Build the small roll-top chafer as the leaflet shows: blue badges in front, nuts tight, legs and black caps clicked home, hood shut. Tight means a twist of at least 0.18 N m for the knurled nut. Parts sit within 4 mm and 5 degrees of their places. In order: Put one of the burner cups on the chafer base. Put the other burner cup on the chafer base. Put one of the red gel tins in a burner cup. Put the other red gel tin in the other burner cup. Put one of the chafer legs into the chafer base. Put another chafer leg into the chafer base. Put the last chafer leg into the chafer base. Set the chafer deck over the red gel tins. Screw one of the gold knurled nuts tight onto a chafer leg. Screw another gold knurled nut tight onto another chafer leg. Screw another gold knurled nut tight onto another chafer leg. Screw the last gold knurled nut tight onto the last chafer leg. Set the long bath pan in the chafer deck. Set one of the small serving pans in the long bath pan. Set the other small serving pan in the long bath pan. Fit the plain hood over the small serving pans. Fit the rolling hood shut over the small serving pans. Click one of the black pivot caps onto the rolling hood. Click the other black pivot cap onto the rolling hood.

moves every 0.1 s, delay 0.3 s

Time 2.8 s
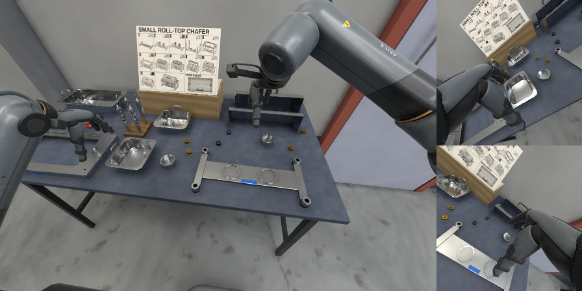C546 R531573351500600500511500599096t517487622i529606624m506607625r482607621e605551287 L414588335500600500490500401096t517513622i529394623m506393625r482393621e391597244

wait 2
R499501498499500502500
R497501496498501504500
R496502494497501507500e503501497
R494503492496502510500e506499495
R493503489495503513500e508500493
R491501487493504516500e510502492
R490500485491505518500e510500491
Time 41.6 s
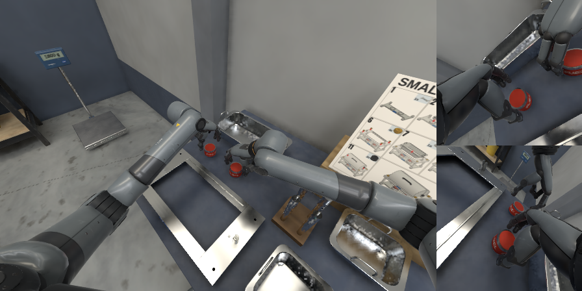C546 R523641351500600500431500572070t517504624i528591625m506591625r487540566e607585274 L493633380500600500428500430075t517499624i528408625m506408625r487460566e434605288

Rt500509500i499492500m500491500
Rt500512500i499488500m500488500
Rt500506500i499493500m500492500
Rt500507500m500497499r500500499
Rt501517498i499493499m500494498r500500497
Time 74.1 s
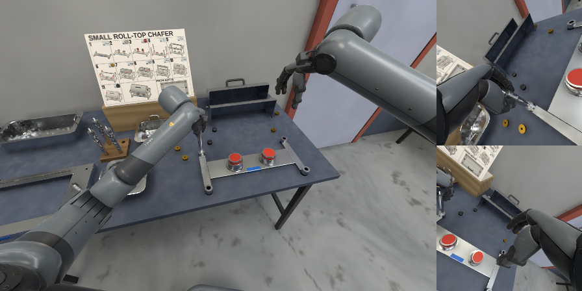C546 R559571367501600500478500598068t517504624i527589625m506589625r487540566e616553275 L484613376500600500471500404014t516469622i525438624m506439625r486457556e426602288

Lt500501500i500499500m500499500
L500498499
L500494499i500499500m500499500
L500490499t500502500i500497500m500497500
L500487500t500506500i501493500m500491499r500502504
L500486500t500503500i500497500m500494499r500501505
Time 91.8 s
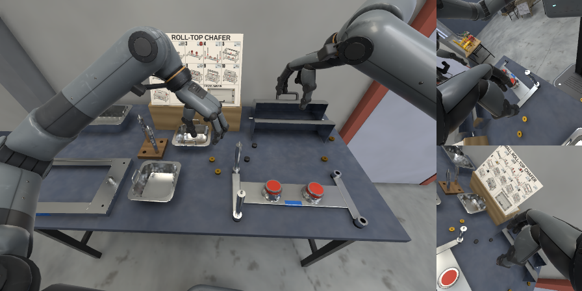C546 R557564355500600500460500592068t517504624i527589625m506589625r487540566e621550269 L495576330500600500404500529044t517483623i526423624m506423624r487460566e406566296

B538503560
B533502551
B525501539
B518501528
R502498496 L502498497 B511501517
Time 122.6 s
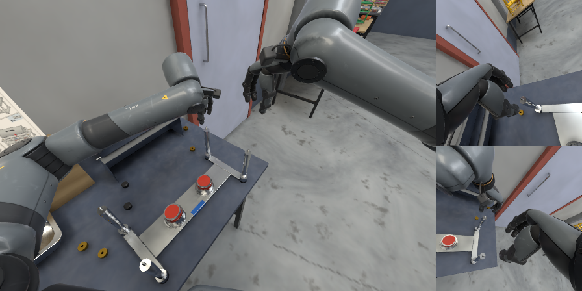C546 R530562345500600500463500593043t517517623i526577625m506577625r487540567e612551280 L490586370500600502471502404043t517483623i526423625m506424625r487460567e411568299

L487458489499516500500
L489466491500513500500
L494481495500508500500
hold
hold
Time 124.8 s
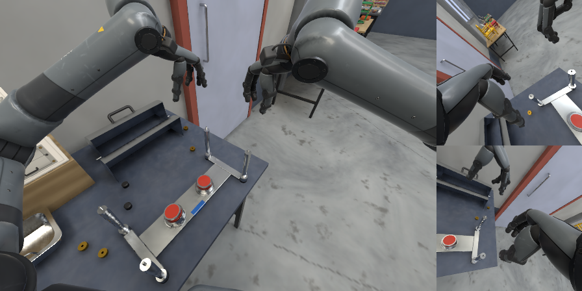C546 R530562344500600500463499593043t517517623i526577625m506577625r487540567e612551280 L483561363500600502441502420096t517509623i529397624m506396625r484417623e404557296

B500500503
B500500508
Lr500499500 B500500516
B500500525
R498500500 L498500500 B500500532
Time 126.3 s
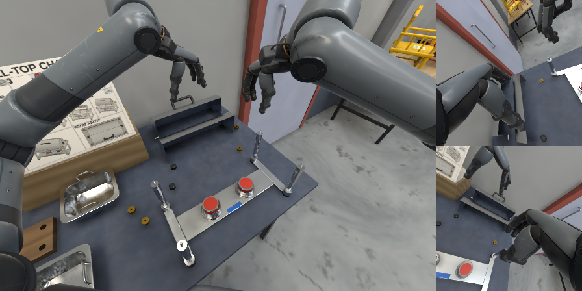C546 R529562344500600500463499593043t517517623i526577625m506577625r487540567e611551280 L482561363500600502441501420096t517513622i529398625m506393624r482393621e404557296

B500500582
L500500500500499500500 B500500584
B500500583
B500500583
L500499499 B500500582
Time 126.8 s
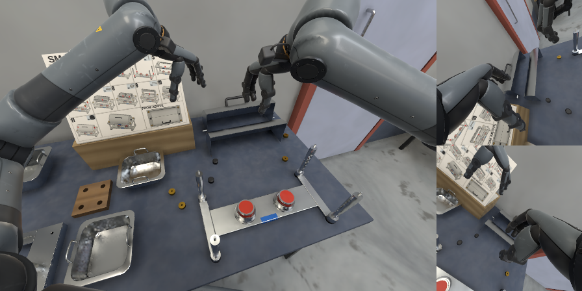C546 R529562344500600500463500593043t517517623i526577625m506577625r487540567e614551277 L482561363500600502441501419096t517513622i529398625m506393624r482393621e406557299

B500500581
B500500577
B500500574
B500500571
B500500566
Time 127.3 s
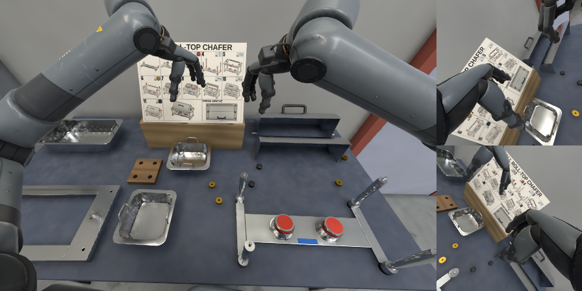C546 R529562344500600500463500593043t517517623i526577625m506577625r487540567e614551277 L482561363500600502441501419096t517513622i529398625m506393624r482393621e406557298

B500500561
B500500555
L501500500 B500500550
R501500500 L502500500 B500500544
B500500537
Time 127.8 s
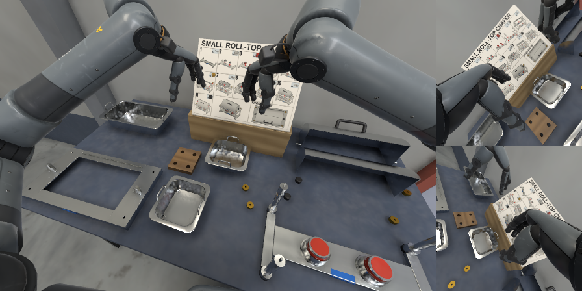C546 R529562344500600500463500593043t517517623i526577625m506577625r487540567e612551280 L482561363500600502441502419096t517513622i529398625m506393624r482393621e404557296

B500500529
B500500522
R502500499 L501499499500501500500 B500500515
L502500500 B500500508
L502500500
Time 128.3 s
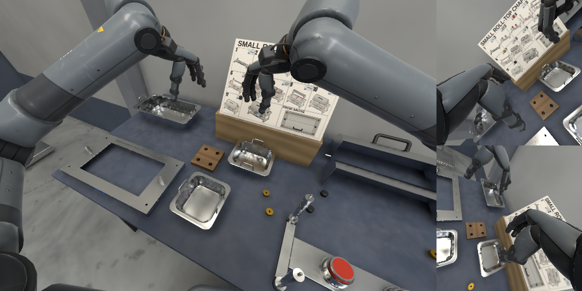C546 R529562344500600500463500593043t517517623i526577625m506577625r487540567e612551280 L482561363500600502441502419096t517513622i529398625m506393624r482393621e404557296

hold
hold
hold
hold
hold
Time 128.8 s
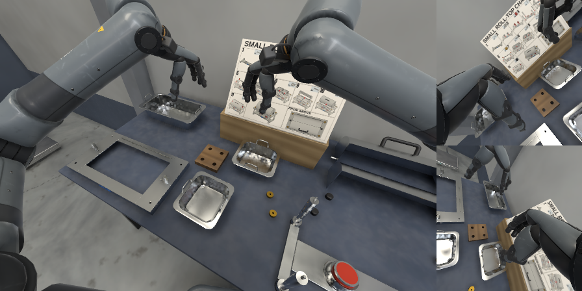C546 R529562344500600500463499593043t517517623i526577625m506577625r487540567e612551280 L483561363500600502441501420096t517513622i529398625m506393624r482393621e404557296

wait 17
L489511503500499500500t500498501i500498499m500502500r500502500
L477523507499498500500t500496501i500501500m500505500r500505500
L468532510498497501500m500504500
L464535512499497501500t500495501i500500499
R499500500 L462537512499497501500t500495501i500497499m500501500r500503500
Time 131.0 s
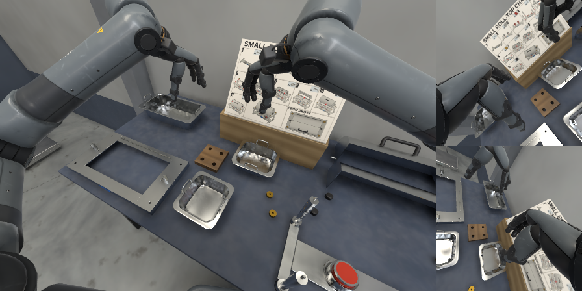C546 R529562344500600500463499593043t517517623i526577625m506577625r487540567e611551280 L479565364500600501441501419096t517512622i529399625m506394624r482394621e401559293

R500500500 L463537512498497501500t500490502i500499499m500503500r500505500
L464537512498497501500t500497500i500499498m500505500
R501500500 L463538512499497501500t500497500m500506500r500505500
L463538512499497501500m500505500
L463538512498496501500t500496500i500503499m500506500r500505500
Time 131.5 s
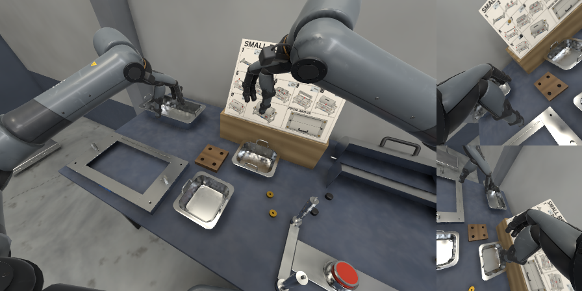C546 R529562344500600500463499593043t517517623i526577625m506577625r487540567e612551280 L462582370499600498446498416087t517504624i528403626m506398624r483400621e395563285

L463537511498496501500t500499500i500502500m500501500
L463537511499497501500t500491501i500506501m500503500r500505500
L464537512499497502500t500499500i500504500m500503500r500502500
L464537512499497502500t500497499i500505500m500505500r500505500
L464537512499497501500t500499499i500504500m500505500
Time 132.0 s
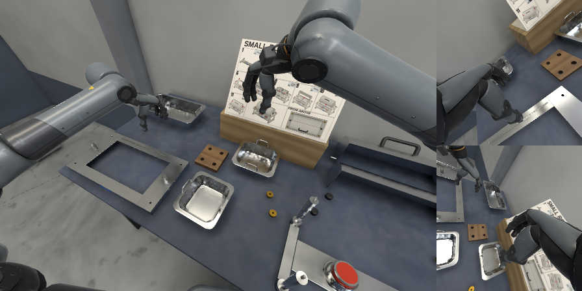C546 R530562344500600500463499593043t517517623i526577625m506577625r487540567e612551280 L441603377498600495451495413077t517500624i528405624m506406624r483407621e391568279

L466537511499497501500t500497500i500504500m500504500
L477535507t500493500i500505500
L490530503500499501500t500486500i499508500m500504500
L497518501t500498500i500501500m500501500
L500508500t500504500i500498500
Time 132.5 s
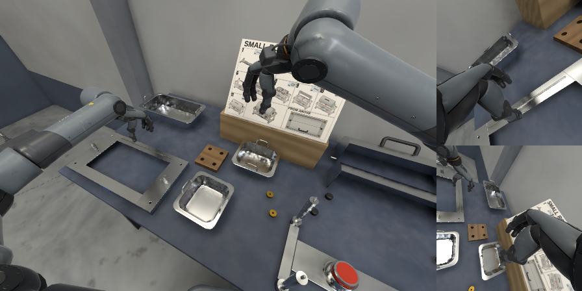C546 R530562344500600500463499593043t517517623i526577625m506577625r487540567e612551280 L421624383497600492456491410066t517495623i527412625m506412624r484413621e393574279

hold
Li500498500
hold
hold
L504508495
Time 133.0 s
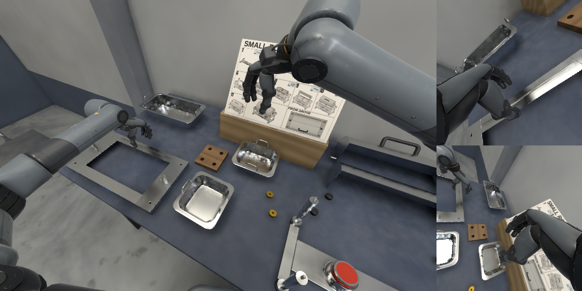C546 R530562344500600500463499593043t517517623i526577625m506577625r487540567e612551280 L418633384496600492457491410061t517492624i527414625m506414624r484413621e395578279

L508516491t500499500r500501500
L506520493i500501500m500501500e499504495
L502519497i500500499m500500501r500502500
L500519498t500496500i500502500m500501500
L500518498t500499500i500501500
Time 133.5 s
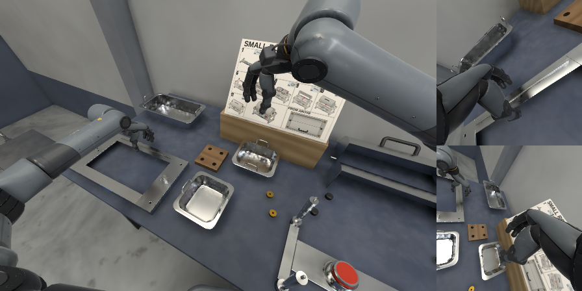C546 R530562344500600500463499593043t517517623i526577625m506577625r487540567e612551280 L421638382496600492457491410061t517492624i527414625m506414624r484414621e394579278

L500510499
hold
Lt500501500
Lt500496500i499505500m500505500r500505500
hold
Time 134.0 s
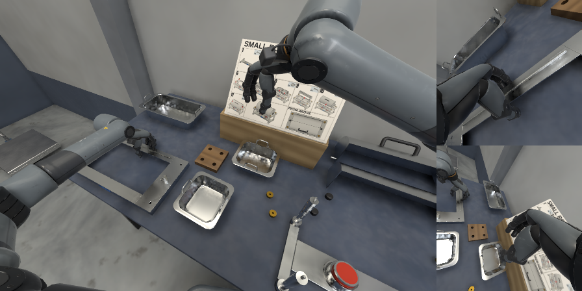C546 R530562344500600500463499593043t517517623i526577625m506577625r487540567e612551280 L421646381496600492457491410058t517490624i527416625m506415624r484415621e395582277

Lt500496500i499505500m500505500r500505500
Lt500496500i500505500m500505500r500505500
L500500500t500496500i500505500m500505500r500505500
Lt500496500i500505500m500505500r500505500
L500500500t500496500i500505500m500505500r500505500
Lt500496500i500499500m500499500r500505500
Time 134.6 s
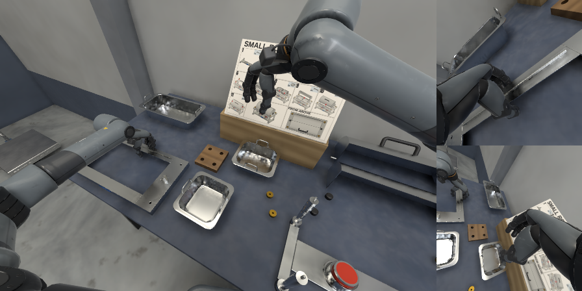C546 R530562344500600500463499593043t517517623i526577625m506577625r487540567e612551280 L420646381496600492457491410046t517485624i526423625m506422624r485422621e395582277

Lt500496500m500499500r500499500
R499499499 L499500499500499500500t500496500r500498500
L499500499t500496500
Lt500495500
Lt500496500
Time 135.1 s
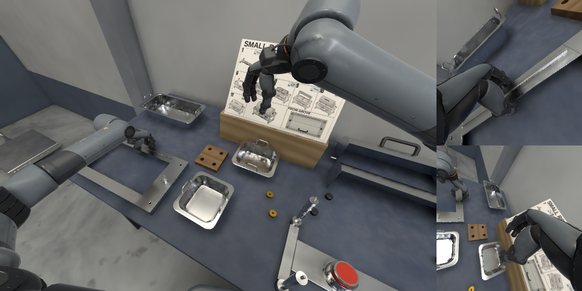C546 R530562344500600500463499593043t517517623i526577625m506577625r487540567e612551280 L420646381496600492458491410039t517479624i526424625m506424625r485426621e395582277

Lt500501500
Lt501490497i500506499m500503499r500502500
R501500500 Lt502479494i499512498m500507499r500503499
L501500500t503472490i499516497m500509498r500505499
Lt502474491
Lt502474491i499516497m500509498
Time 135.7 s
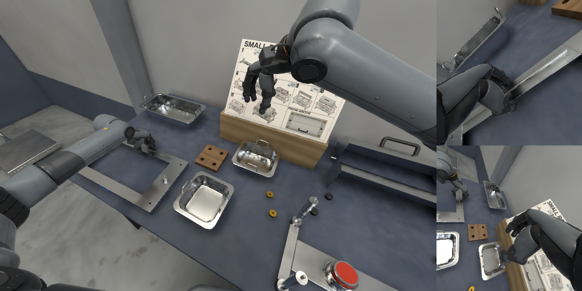C546 R529562344500600500463499593043t517517623i526577625m506577625r487540567e612551280 L420646381496600492458491410033t517474623i526425624m506424624r485425621e395582277

hold
hold
R515501499500502500500 L501486500496500502500
R531501499500504500500 L504471500493501504500
R543500498500505500500 L515459498494501503500
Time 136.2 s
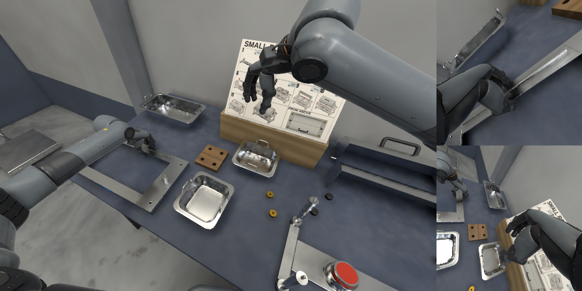C546 R530562344500600500463500593043t517517623i526577625m506577625r487540567e612551280 L421646381497600493458492410030t517472623i526426624m506426624r485426621e395582277

R549500497500506500500 L527454493496502502500
R552501497500507500500 L531453491498503501500
R551501497500507500500 L532456491499503500500
R550501498500506500500 L532458491499502500500
R550501499500506499500 L533458491499502500500
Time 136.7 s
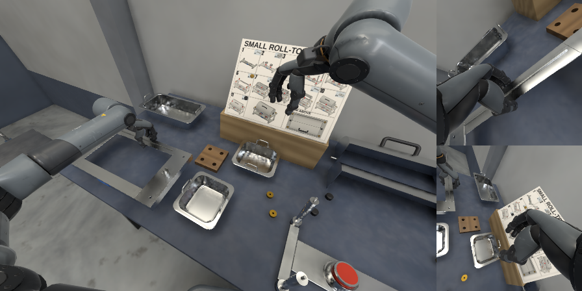C546 R549562344500600500471500596043t517517623i526577625m506577625r487540567e621551269 L428630379494599488456486411032t517474624i526426624m506425624r485426621e394577278

R550500498500506499500e512488466 L532458490499503501500
R551500498500507500500 L532458490499503501500
R551500498500507500500 L533458490499503500500e506487513
R549501498500506500500 L534458490499503500500e508487515
R543501498500505500500 L533459491499503500500e510489516
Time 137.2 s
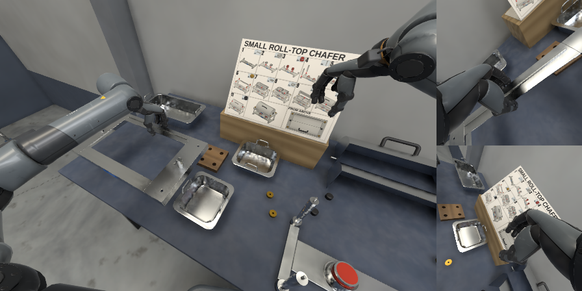C546 R580563343500600501485499599043t517517623i526577625m506577625r487540567e631546247 L447605373494599490451489414032t517475624i526426624m506425624r485426621e394570281

R535501498500505500500 L533459491499503500500e512488518
R521500498 L533459490499503501500
R507500499500501499500 L533459490499503501500
L533458491499503500500
L532459491499503500500
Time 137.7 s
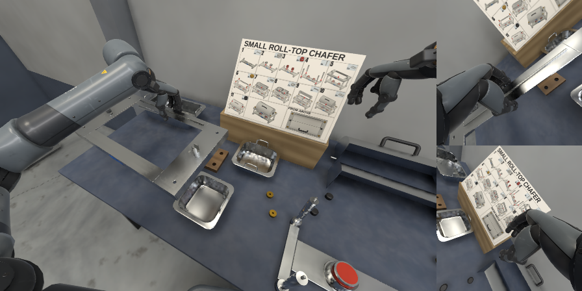C546 R601564343499600500493500600043t517517623i526577625m506577625r487540567e632540236 L466584368495600493446491417032t517475624i526426624m506425624r485426621e398564289

L528464491499503501500t503471490
L522471492499502501500
L512483495
L503494498
L500498500
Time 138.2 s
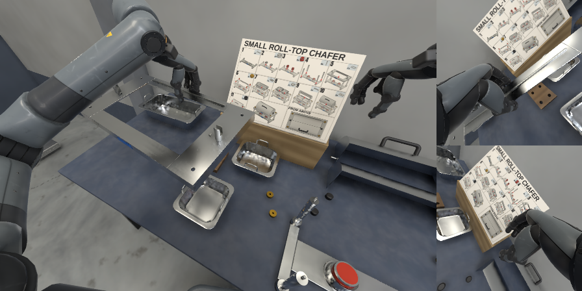C546 R601564343500600500494500600043t517517623i526577625m506577625r487540567e632541236 L482564364496600494441493419032t517474624i526426624m506425624r485426621e407558298

hold
L500498499497501502500
hold
L500497499498500502500 B500500503
B500500513
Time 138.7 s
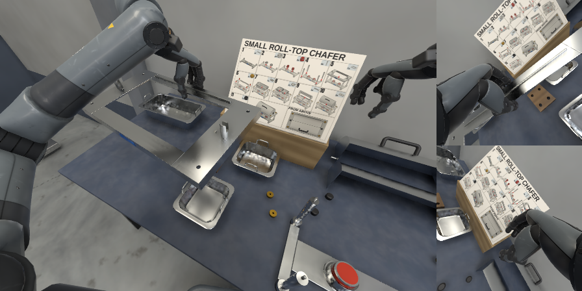C546 R601564343500600500494500600043t517517623i526577625m506577625r487540567e632541236 L483564364496600494441492420033t517475624i526426624m506426624r485426621e408557299

B500500526
R498499500 B500500540
L497498499 B500500551
L497498499 B500500560
R498499499 B500500566
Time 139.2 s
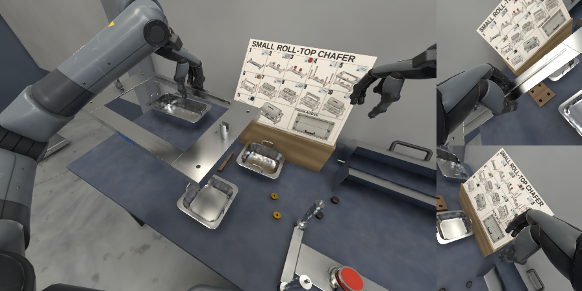C546 R601564343500600500494500600043t517517623i526577625m506577625r487540567e632541234 L483563364495600493441492420033t517475624i526426624m506426624r485426621e409557300

B500500571
L500497499498499502500 B500500574
L499497499 B500500574
B500500572
L500498498 B500500567
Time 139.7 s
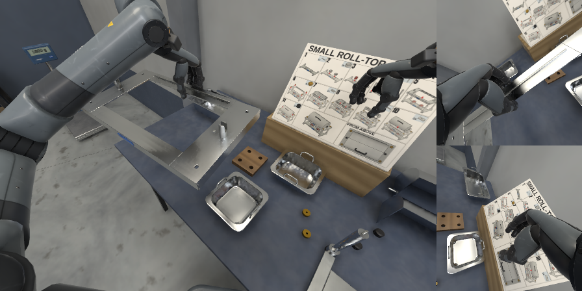C546 R600563343500600500494500600043t517517623i526577625m506577625r487540567e632541233 L482563364495600493441491420033t517475624i526426624m506426624r485426621e410557301

B500500560
B500500551
L502497499 B500500539
R502500499 B500500527
R503500498 L502497499499501502500 B500500514
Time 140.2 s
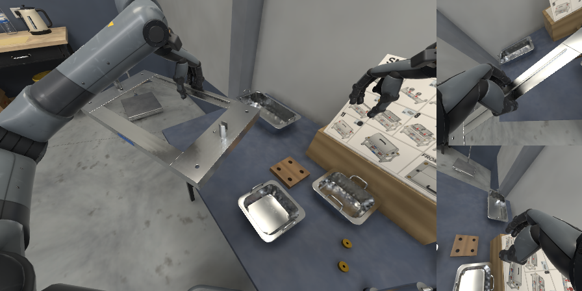C546 R601563343500600500494500600043t517517623i526577625m506577625r487540567e632541236 L482564363495600493441491420033t517475624i526426624m506426624r485426621e408557299

L503497499 B498500504
B491500499
B481500498
B472500499
B463500500
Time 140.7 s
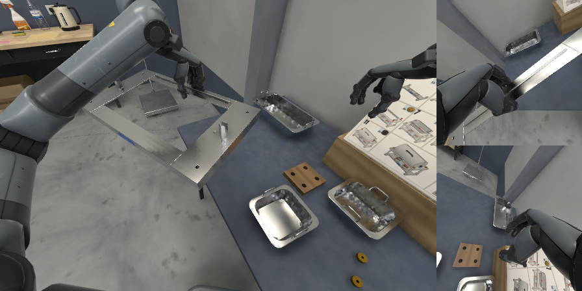C546 R601564343500600500494500600043t517517623i526577625m506577625r487540567e632541236 L483564364495600493441491420033t517475624i526426624m506425624r485426621e408557299

B455500500
R500498497500500500500 B448500500
B442500500
L500497497498500501500 B438500501
B435500501
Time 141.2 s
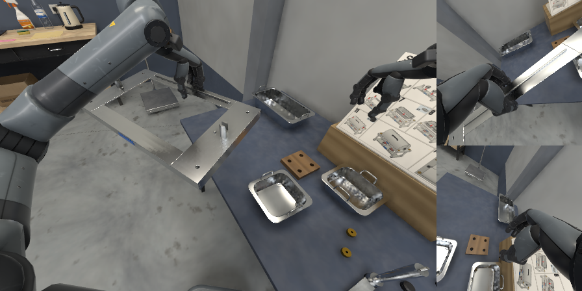C546 R601564342500600500494500600043t517517623i526577625m506577625r487540567e632541235 L483564364495600493441491420033t517475624i526426624m506426624r485426621e408557299

R500499498 B433500500
B432500500
B433500500
B437500500
B442500500
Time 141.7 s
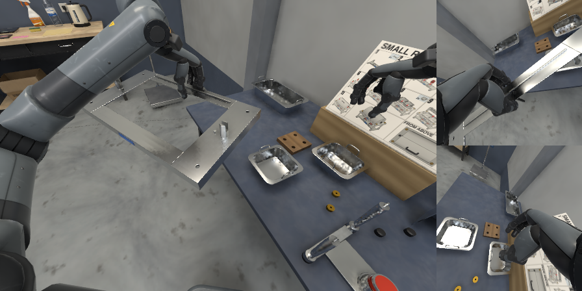C546 R601563343500600500494500600043t517517623i526577625m506577625r487540567e632541236 L483564364495600493441491420033t517475624i526426624m506426624r485426621e408557299

B447500500
B453500500
B461500500
B469500500
B479500500
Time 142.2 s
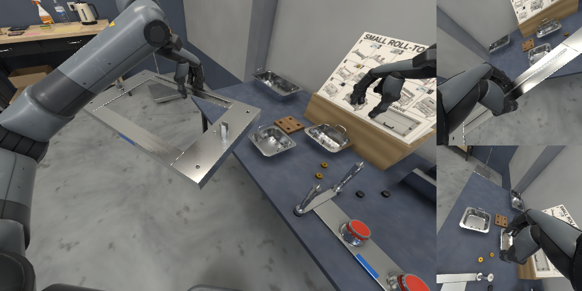C546 R601563343500600500494500600043t517517623i526577625m506577625r487540567e632541237 L483563364495600493441492420033t517475624i526426624m506426624r485426621e408557300

B489500500
B497500498
B500500492
B500500482
B500500471
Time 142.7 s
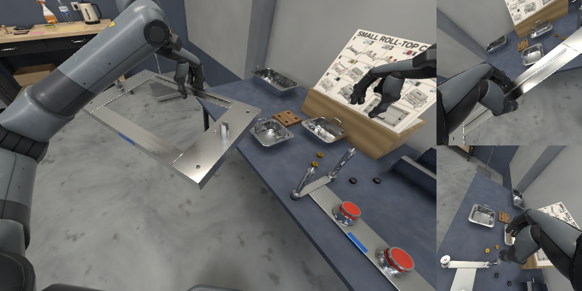C546 R601563343500600500494500600043t517517623i526577625m506577625r487540567e632541237 L483563364495600493441492420033t517475624i526426624m506426624r485426621e408557300

R502499496 L503496496 B500500461
L503496498 B500500453
R502500499 B500500446
L501498500 B500500440
B500500433
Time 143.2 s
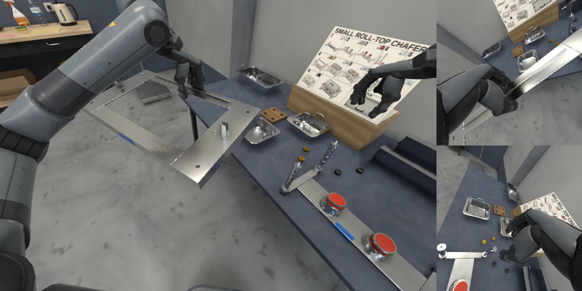C546 R601564343500600500494500600043t517517623i526577625m506577625r487540567e632541236 L483563364495600493441491420033t517475624i526426624m506426624r485426621e409557299

R501499497 B500500428
B500500424
B500500421
B500500419
L501497499498500501500 B500500421
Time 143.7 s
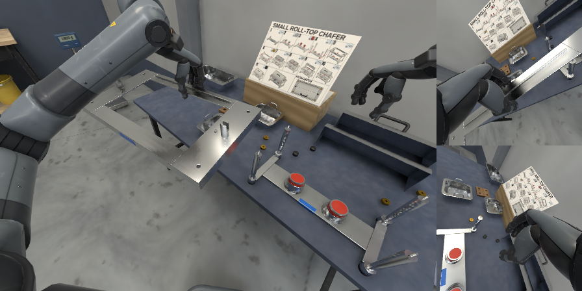C546 R601564342500600500494500600043t517517623i526577625m506577625r487540567e632540235 L483563364495600493441491420033t517475624i526426624m506426624r485426621e409557299

B500500421
B500500423
Lt501471490i499515497r500503500 B500500427
B500500433
B500500439
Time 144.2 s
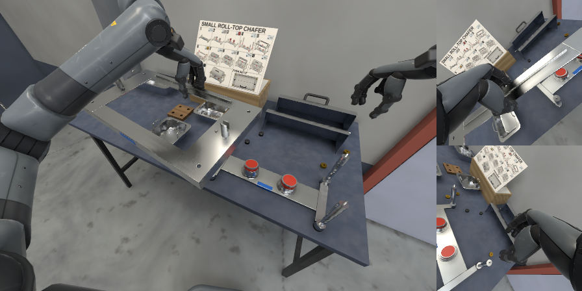C546 R601564342500600500494500600043t517517623i526577625m506577625r487540567e632540235 L483563364495600493440491420033t517475624i526426624m506426624r485426621e409557299

L498498499 B500500446
B500500454
R499499500 B500500462
B500500471
L498498499 B500500481
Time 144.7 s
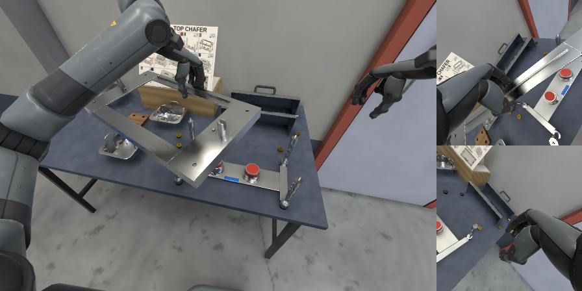C546 R601564342500600500494500600043t517517623i526577625m506577625r487540567e632540235 L483563364495600493440491420033t516475624i526426624m506425625r485425621e409557299

R498499500 Lt504471490r500504499 B500500491
R497499500 L498497499
hold
hold
hold
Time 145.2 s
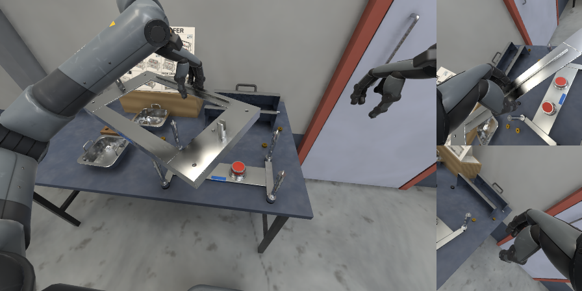C546 R601563343500600500494500600043t517517623i526577625m506577625r487540567e632541236 L483563364495600493441491420033t516475624i526426624m506425625r485426621e408557299

L503498500498499502500
L511505504498495502500
L520513508497491503500
L529520512497487503500
L534523515497484503500
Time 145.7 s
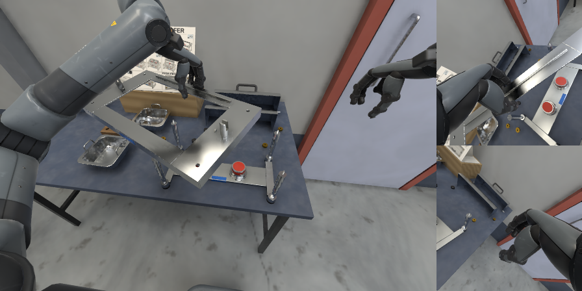C546 R601563343500600500494500600043t517517623i526577625m506577625r487540567e632541236 L485565365495600492443491418032t517475624i526426624m506425624r485426621e410557300

L536524515497484504500
L536524514497484504500
L534525514497484503500
L531526513497485503500
L521526508497490502500
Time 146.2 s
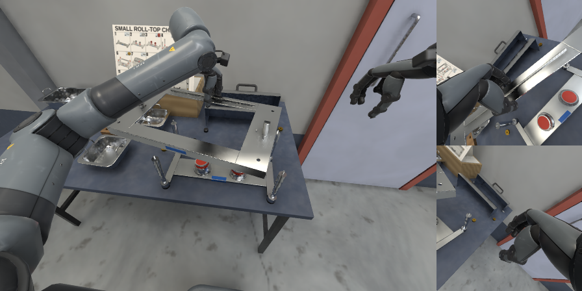C546 R601563343500600500494500600043t517517623i526577625m506577625r487540567e632541236 L500577372494599487466485407033t517475624i526426624m506425624r485426621e423559307

L509523503498496501500
L501514500
L499505499
L500499499
L501498499498500500500
